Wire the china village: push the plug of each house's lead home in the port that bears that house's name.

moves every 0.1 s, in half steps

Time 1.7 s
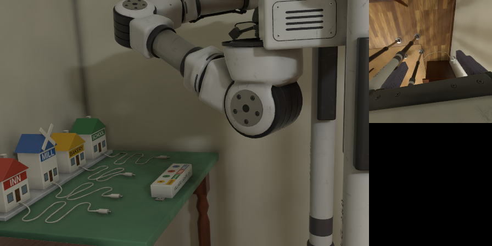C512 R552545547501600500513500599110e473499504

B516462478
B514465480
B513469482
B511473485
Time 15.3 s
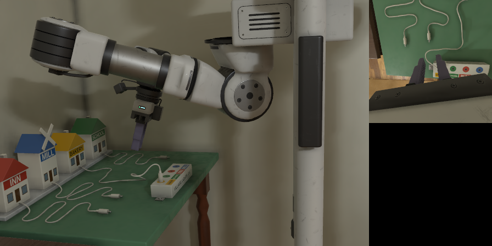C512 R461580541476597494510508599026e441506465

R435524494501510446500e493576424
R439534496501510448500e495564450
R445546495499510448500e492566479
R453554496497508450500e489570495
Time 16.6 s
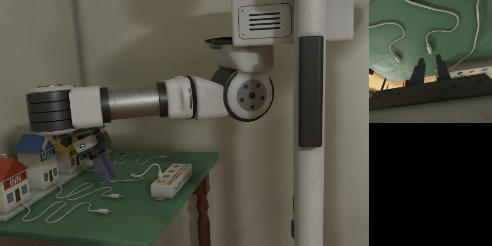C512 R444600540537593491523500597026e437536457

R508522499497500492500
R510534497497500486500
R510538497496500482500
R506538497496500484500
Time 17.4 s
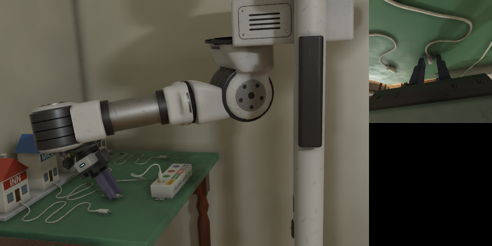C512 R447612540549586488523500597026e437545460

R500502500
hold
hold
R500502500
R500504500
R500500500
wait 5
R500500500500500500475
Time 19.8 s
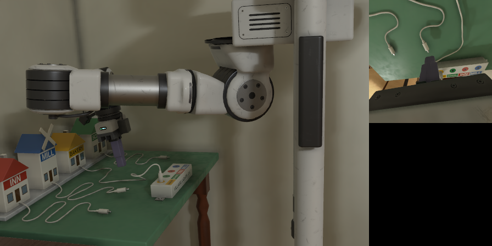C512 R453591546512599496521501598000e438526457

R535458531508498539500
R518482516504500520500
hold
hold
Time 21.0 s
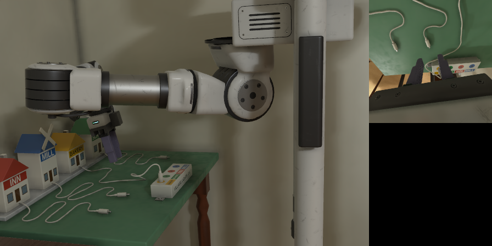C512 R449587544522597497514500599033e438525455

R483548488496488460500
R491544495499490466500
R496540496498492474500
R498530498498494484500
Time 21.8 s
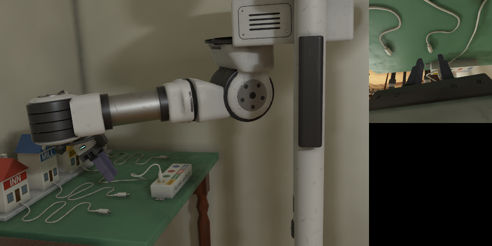C512 R446599542550587498504500600033e438540455

hold
R500502500500500500492
R504512500
R506526499
R512538501
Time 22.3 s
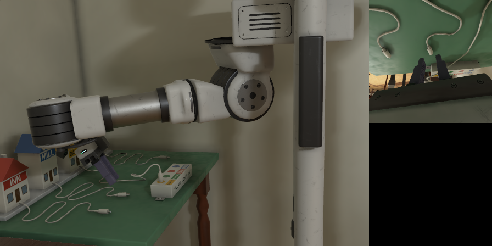C512 R447603542550586498504500600025e438541455

R516546500500498500500
R516542500
R514534499
R510522499
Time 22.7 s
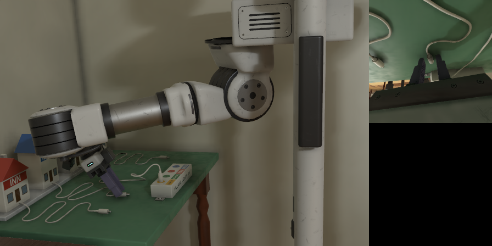C512 R450611542550586498504500600025e438546455

R508514499
hold
hold
R502504500500500500475
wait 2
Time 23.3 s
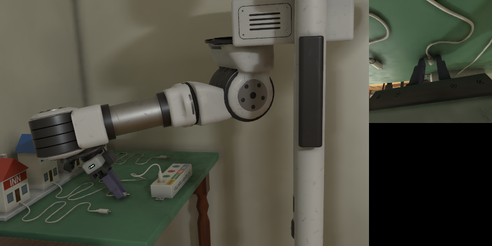C512 R450612542550587499503499600025e438547454

hold
hold
hold
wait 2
R498496500
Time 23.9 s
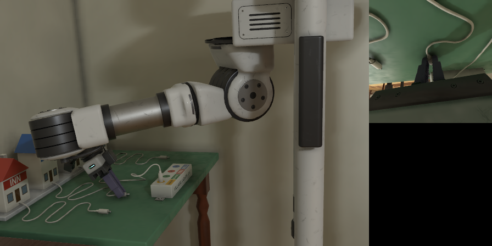C512 R451612542550587499503499600011e438547455

R490484501
R486464503501500506500
R489440507502502516500
R500426516501502530500
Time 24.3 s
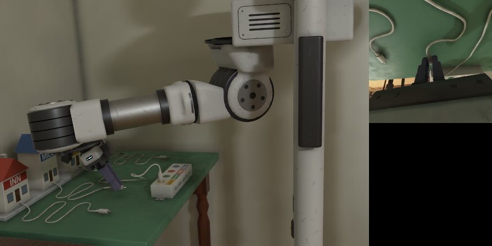C512 R449607542547588499503499600011e438541455

R512424525502502542500
R525430532505504548500
R535438535505504550500
R542450536505504552500
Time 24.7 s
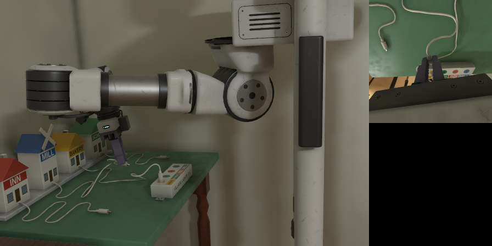C512 R452591548518598501506498600011e438524458

R544460538505504552500
R546468540505502552500
R550474541505502552500
R552482541503504552500e509466612
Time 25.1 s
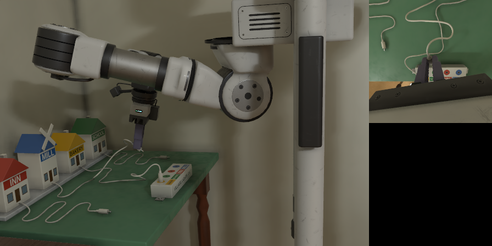C512 R462583556480598505509497600011e440507474

R552488541503504552500e514484629
R554496543505502552500e530480646
R556500545505502552500
R558510543505504552500
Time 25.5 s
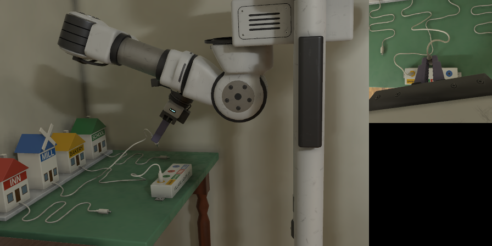C512 R475581566441580509513498599011e446503504

R556522541505504550500e584498663
R550532537504504544500e586514645
R539538528503502536500e571536614
R528538515502502526500e552540579
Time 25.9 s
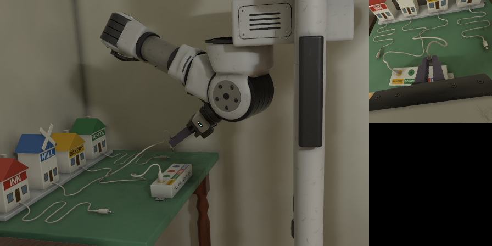C512 R485588573418556513515500599011e463506534

R515532507501502514500e537524547
R504522504501502506500e520508522
Re509502507
hold
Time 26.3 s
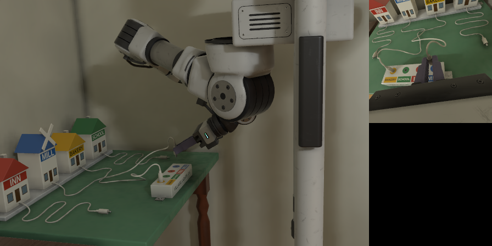C512 R487593574414550514517500599011e469509540

hold
hold
R500506500
R500512500
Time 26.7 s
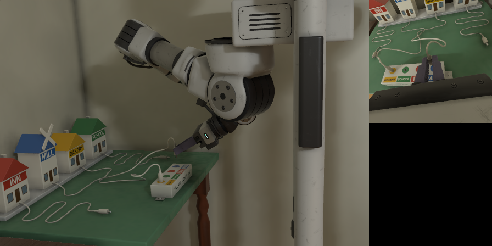C512 R487593574415550514517500599011e469509540

R498520502
R498524502
R500524500
R500522500
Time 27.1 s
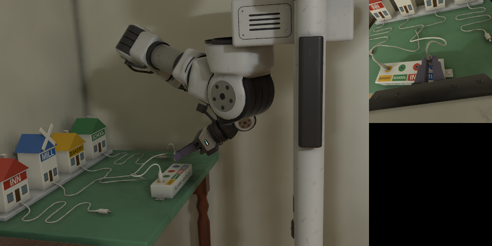C512 R487598574415550514517500599011e469513542

R500518500
R500512500
R500508500
R500508500
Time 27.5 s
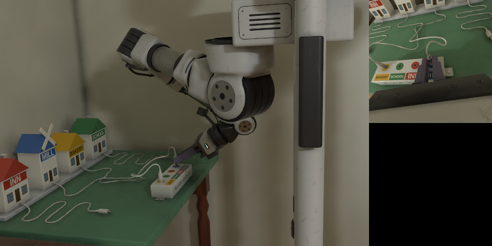C512 R487600574414550514517500599011e469515543

hold
hold
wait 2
R502508500500500496500
R502514500
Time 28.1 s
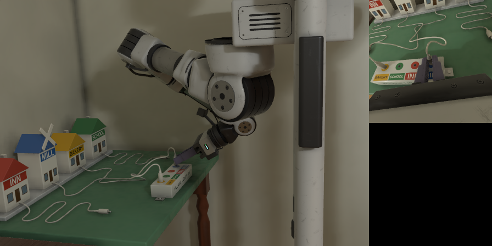C512 R487601574414549514517500599011e470515543

R502516500
R500518500497500494500
R500520500
R500516500
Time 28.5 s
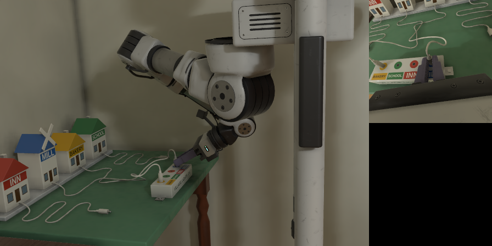C512 R487602574415550514516500599011e469516543

hold
R502514500499500494500
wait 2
R502508500500500496500
R502502500500500498500
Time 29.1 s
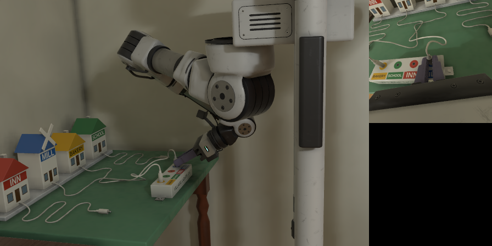C512 R487602574415550514516500599011e470516543

R502500500e502490500
R502496500e510484503
R502496500500502500500
hold
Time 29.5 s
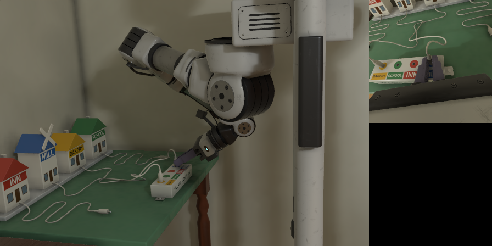C512 R487602574415551514516500599011e471514544

hold
R500500500500500500500
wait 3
R500500500500500500515
hold
hold
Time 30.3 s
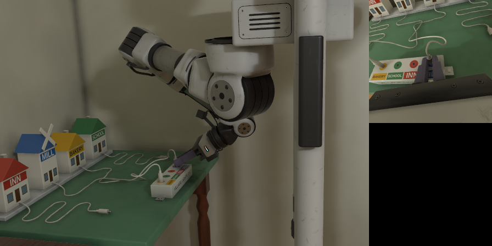C512 R487602574415551514517500599016e471514544

hold
hold
hold
R504496500
R514486497
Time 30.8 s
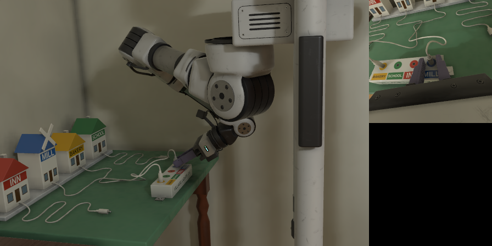C512 R487602574415551514517500599026e471514544

R519470490500500498500
R516448478497500490500
R501436464494500478500
R473440446493502467500
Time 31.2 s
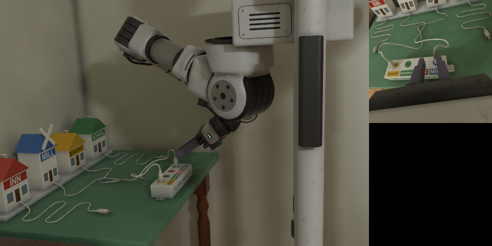C512 R490594571418555514517501599026e467505537

R451452432492504459500
R441466427490504455500
R439476429490504455500e431470302
R439486433490504455500e435518297
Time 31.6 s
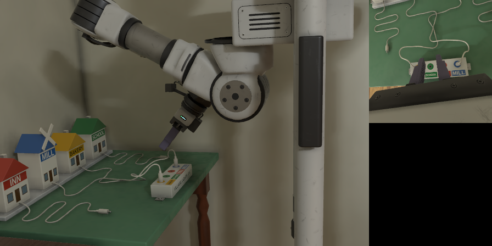C512 R478584555442581510520502598026e450493500

R439494433490502455500e437576299
R437500432488502453500e456596309
R435504430487504451500e488580328
R437508432489504451500
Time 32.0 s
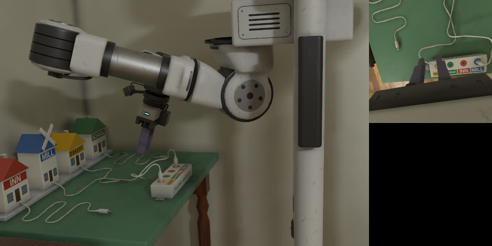C512 R465583542474596504524503597026e441509460

R439514431489504453500
R437520430488504453500
R437526430488504453500e518536436
R439534433490504455500e512538459
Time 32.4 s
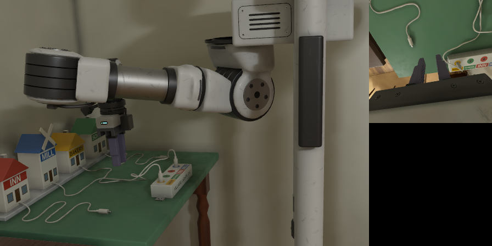C512 R451587527509600496527502596026e444519439

R444540439490504461500e506544473
R455548450493504467500e499546490
R469548465494502476500
R482540482495502486500
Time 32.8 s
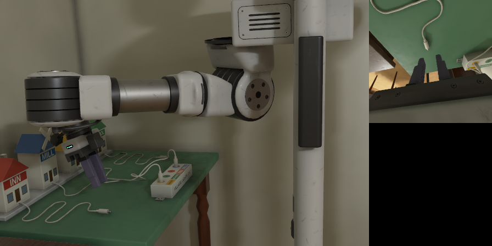C512 R441596517533594490529500596026e445528436

R493528493497502494500
R498514498
hold
R500500500
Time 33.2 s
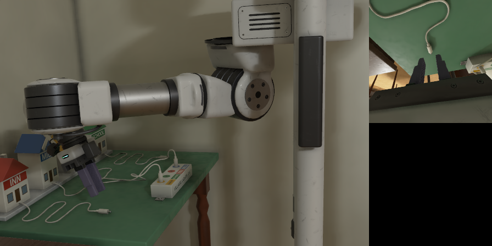C512 R441600516536593489530500595026e444531436

hold
R500502500500500498500
R504512500497500494500
R508524497497500490500
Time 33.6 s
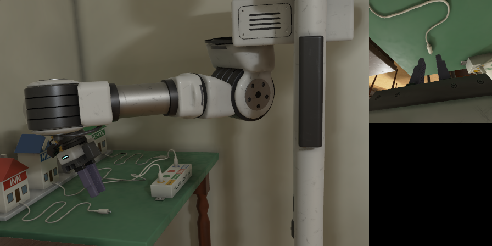C512 R441601516537592488530500595026e444531437

R510536497497500486500
R510542497496498484500
R506538499497500486500
R504532500497500492500
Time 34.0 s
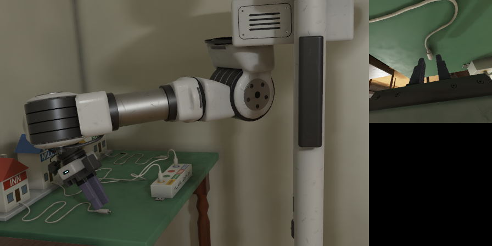C512 R443609515546587486530500595026e443538439

R502522500498500496500
R500514498
hold
hold
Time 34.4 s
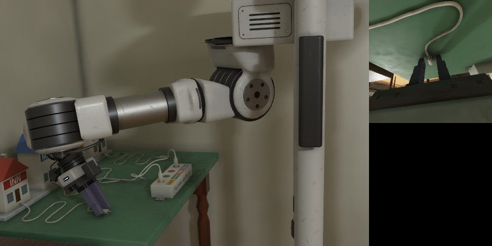C512 R443612515548586485530500595026e442540440

R500502500500500500475
hold
hold
hold
hold
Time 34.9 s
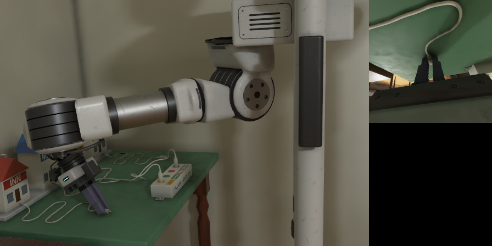C512 R443612515548586485530500595011e442540440

hold
R500500500500500502500
R500488500
R502470502501500506500
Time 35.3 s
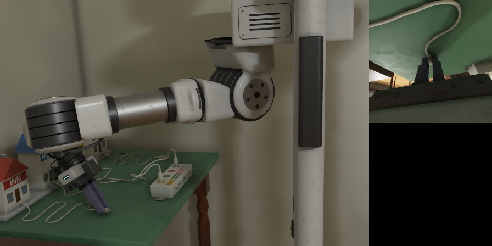C512 R443610515547587485530500595011e443539440

R507446509504498518500
R514430517505496530500
R523422530506496538500
R532424543506496544500
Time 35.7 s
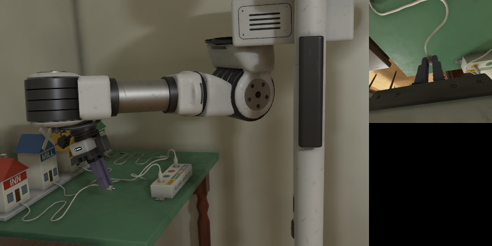C512 R447596520526596490527503596011e444528437

R539434551507496548500
R542446556509496549500
R544456560509496549500
R546466562507496552500
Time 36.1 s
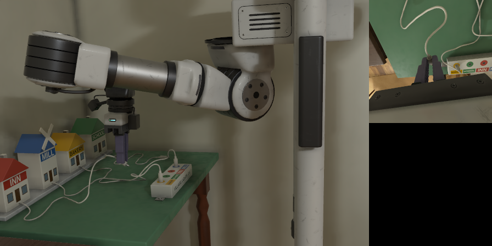C512 R456584532490599496523506597011e444512445

R548474562507496552500e481458600
R550478562509498551500e479482619
R550486564509498549500e483490642
R550494564509498549500e500482669
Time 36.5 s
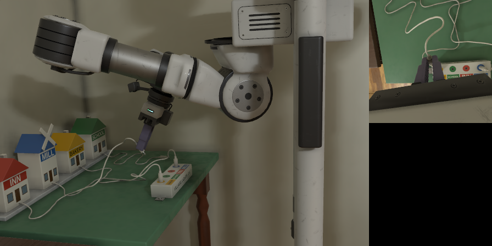C512 R467581545454589501518508598011e441505470

R552500565511498551500e520480685
R554508565513500551500e540488693
R554518563514502547500e554512686
R550528558516502543500e568522670
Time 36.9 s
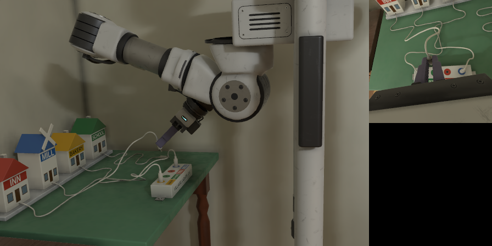C512 R478583558426566509516504599011e448504510

R540538544514502537500e576516643
R529540531511502527500e569518608
R518534516507502515500e546516566
R509528505503500508500e528510538
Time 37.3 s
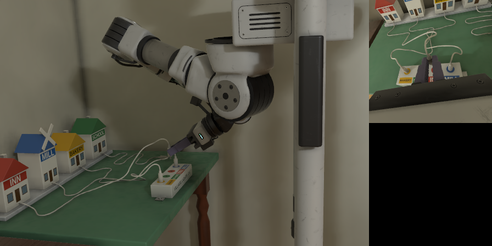C512 R483591563415551514517500599011e462508533

R502516502
R502504500500500500500
R500500500
hold
hold
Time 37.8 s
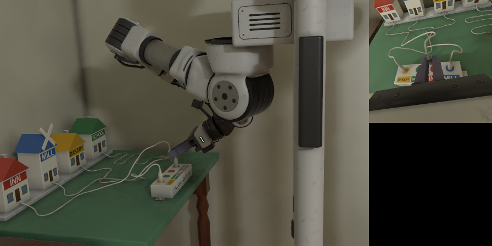C512 R484593563415550514516500599011e464508535

hold
hold
R500504500
R500512500
R500520500
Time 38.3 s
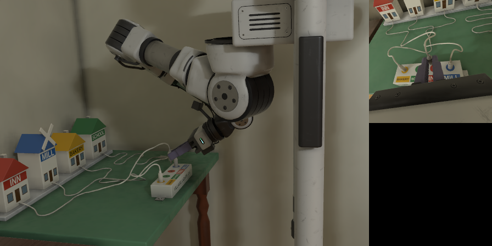C512 R484594563415550514516500599011e464509536

R500524500
R500524500e507512511
R500522500e511502513
R500518500e515494513
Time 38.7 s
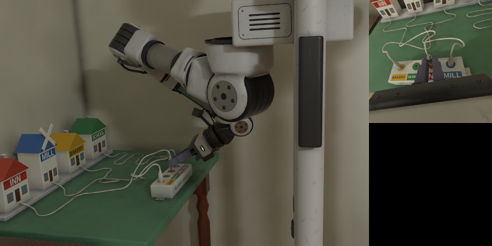C512 R483599563415550514516500599011e466512538

R500514500e517492512
R500508500
R502508500
hold
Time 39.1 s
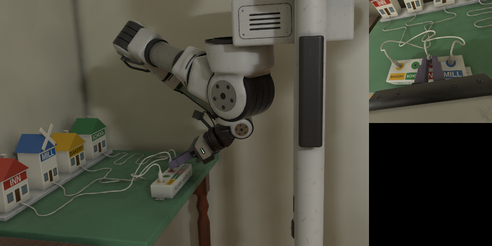C512 R483600563414549514516500599011e468511540

R500506500
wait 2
R500500500
R500496500
R500488500
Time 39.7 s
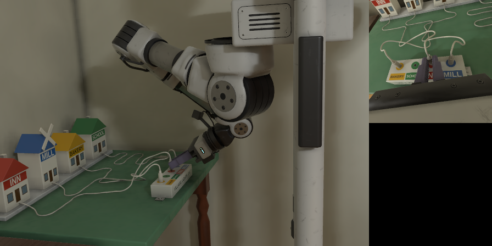C512 R483600563415551514516500599011e468510540

R500480500
R502482500
R500490500
R500496500
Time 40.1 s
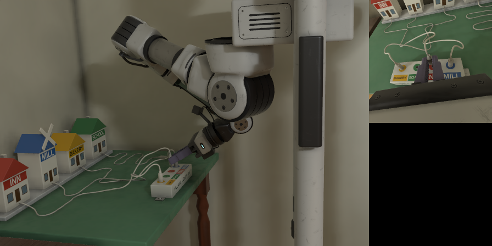C512 R483597563415550514516500599011e467508538

hold
hold
R502506500
R504512500
R502516500
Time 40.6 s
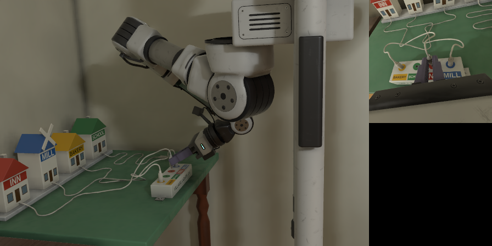C512 R484598563415550514516500599011e468509539

R500516500
R500512500
R502508500
hold
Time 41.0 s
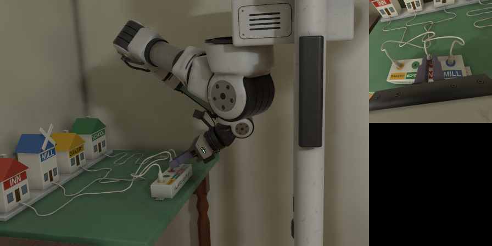C512 R484600563414549514516500599011e468510540

hold
R500502500
R500496500
R502488500
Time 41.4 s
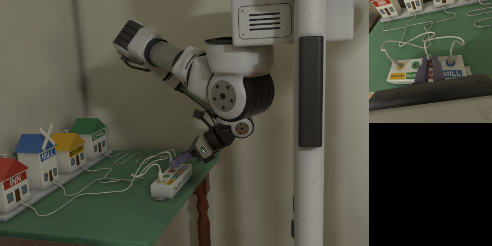C512 R484600563415550514516500599011e468510540

R502480500
R500482500
R498490500
hold
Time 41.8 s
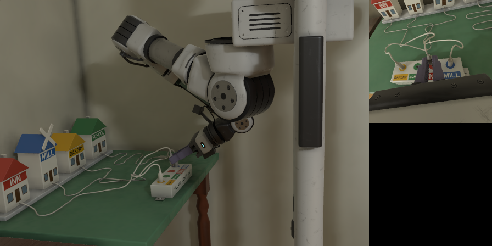C512 R484596563415550514516500599011e468507538

R500498500
hold
hold
hold
R498504502
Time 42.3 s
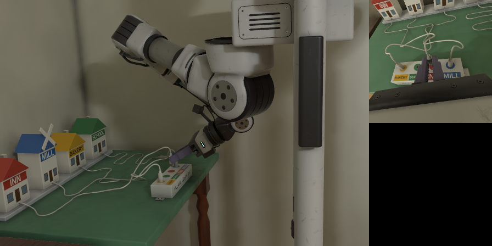C512 R484596563415550514516500599011e468507538

R494508503
R494514503
R496516500
R498514500
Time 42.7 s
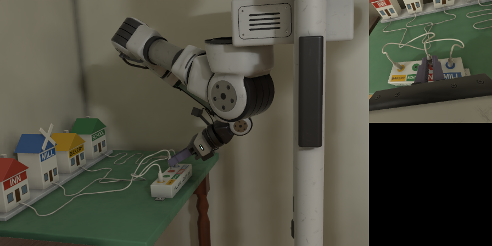C512 R483599564415550514516500599011e467509539

R500512500
R500508500
R500508500
hold
